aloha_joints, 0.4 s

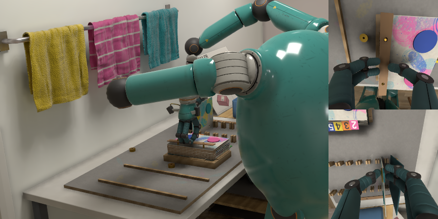R joints 118 32 -119 75 -55 57 -151, 544 -54 152, 8 3 -100, 93 36 9, 9, tips 0 -13 146, 12 13 146, -12 12 147. L joints 73 54 -69 124 -101 89 14, 342 132 87, -1 1 -100, 34 -94 -1, 15, tips 0 18 130, 12 -14 131, -12 -14 130. Torso joints 483. Base. Camera -927 1153 655, 78 -57 -26, -60 -80 -7
[1.266, 0.943, -1.198, 2.167, -1.768, 1.552, 0.251, 0.12, 0.000, 0.018, 0.130, 0.012, -0.014, 0.131, -0.012, -0.014, 0.130, 2.065, 0.565, -2.074, 1.310, -0.956, 0.989, -2.631, 0.07, 0.000, -0.013, 0.146, 0.012, 0.013, 0.146, -0.012, 0.012, 0.147, 0.483, 0.000, 0.000, 0.000]

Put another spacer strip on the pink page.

[1.248, 0.935, -1.212, 2.158, -1.795, 1.540, 0.247, 0.00, 0.000, 0.012, 0.127, 0.012, -0.011, 0.129, -0.012, -0.008, 0.127, 2.065, 0.565, -2.074, 1.309, -0.956, 0.990, -2.632, 0.07, 0.000, -0.014, 0.146, 0.012, 0.013, 0.147, -0.012, 0.013, 0.147, 0.483, 0.000, 0.000, 0.000]
